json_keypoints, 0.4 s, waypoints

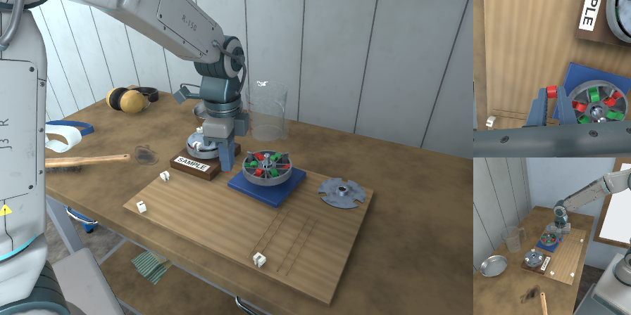R 470 119 975, 0 0 -100, 83 56 0, 13. Camera 157 -335 1371, 49 66 -57, 78 -63 -6
{"arm": {"points": [470.1, 118.8, 1094.6, 456.2, 109.6, 974.6, 483.4, 128.1, 974.5]}}

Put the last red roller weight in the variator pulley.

{"arm": {"points": [557.6, 95.4, 1108.6, 546.6, 85.7, 988.6, 568.6, 104.7, 988.6]}}
